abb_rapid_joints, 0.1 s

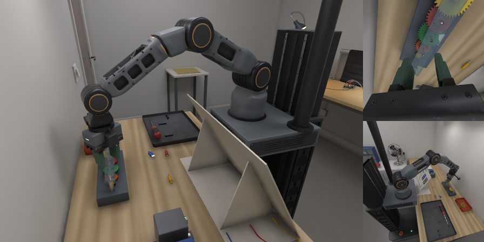R joints -13 54 68 0 58 -113, 622 131 120, -1 0 -100, -81 -59 1, 40. Torso joints 587. Base. Camera 566 717 498, -26 -86 -43, -96 29 -1
MoveAbsJ [-13.1,54.1,67.9,0.1,58.5,-113.4], vmax, fine, tool0;
g_MoveTo 40.5;
Set_torso [587.3];
Set_base [0.0,0.0,0.0];

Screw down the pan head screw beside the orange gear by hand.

MoveAbsJ [-15.9,55.8,64.8,-0.1,59.9,-134.4], vmax, fine, tool0;
Set_base [0.1,0.0,0.0];
